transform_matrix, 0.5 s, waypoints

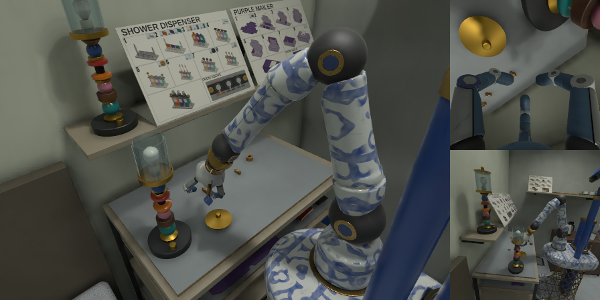R 497 101 147, 54 0 -84, 80 31 51, 40, tips 0 -29 133, 24 14 133, -24 14 133. Base. Camera -98 485 734, 65 -54 -54, -66 -75 -5
matrix: -0.263 0.801 0.538 0.497 0.951 0.310 0.003 0.101 -0.165 0.512 -0.843 0.147; gripper: 0.040; thumb: 0.000 -0.029 0.133; index: 0.024 0.014 0.133; middle: -0.024 0.014 0.133
base: 0.000 0.000 0.000

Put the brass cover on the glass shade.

matrix: -0.418 0.857 0.301 0.444 0.859 0.481 -0.178 0.082 -0.297 0.184 -0.937 0.069; thumb: 0.000 -0.028 0.133; middle: -0.024 0.014 0.132
